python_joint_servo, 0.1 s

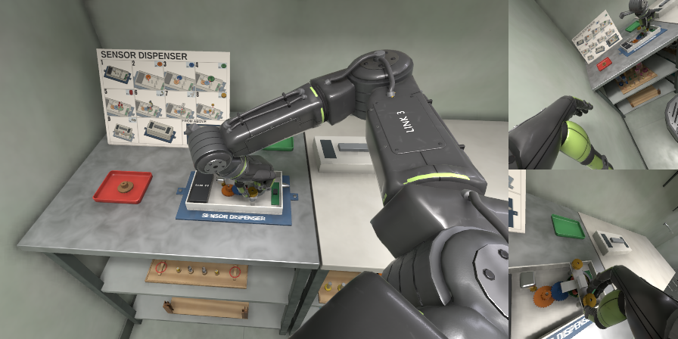R joints 98 45 -112 116 74 -107 158, 411 -276 876, 1 1 -100, 5 -100 -1, 20, tips 15 30 124, 24 65 125, 6 64 125, -10 43 56, -22 42 51. L joints -19 68 70 122 106 -106 -8, 268 415 1075, 0 0 -100, -85 53 0, 96, tips 15 12 123, 21 -106 124, 4 -106 125, -13 -107 122, -28 -104 102. Torso joints 376. Base. Head -36 45. Camera 86 -46 1347, 57 -42 -71, -59 -81 0
right.servo_j([1.709, 0.789, -1.955, 2.026, 1.285, -1.860, 2.751])
right.gripper.move(0.020)
right.move_thumb(0.015, 0.030, 0.124)
right.move_index(0.024, 0.065, 0.125)
right.move_middle(0.006, 0.064, 0.125)
right.move_ring(-0.010, 0.043, 0.056)
right.move_little(-0.022, 0.042, 0.051)
left.servo_j([-0.334, 1.191, 1.229, 2.134, 1.849, -1.851, -0.138])
left.gripper.move(0.096)
left.move_thumb(0.015, 0.012, 0.123)
left.move_index(0.021, -0.106, 0.124)
left.move_middle(0.004, -0.106, 0.125)
left.move_ring(-0.013, -0.107, 0.122)
left.move_little(-0.028, -0.104, 0.102)
torso.move(0.376)
base.move(0.000, 0.000, 0.000)
head.move(-0.628, 0.788)

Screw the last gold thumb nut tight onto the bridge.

right.servo_j([1.764, 0.883, -2.031, 2.186, 1.061, -1.727, 2.436])
right.gripper.move(0.026)
right.move_thumb(0.015, 0.027, 0.124)
right.move_index(0.024, 0.068, 0.125)
right.move_middle(0.006, 0.069, 0.125)
right.move_ring(-0.010, 0.042, 0.056)
right.move_little(-0.021, 0.041, 0.051)
left.servo_j([-0.333, 1.194, 1.230, 2.133, 1.851, -1.852, -0.136])
torso.move(0.375)
head.move(-0.625, 0.788)
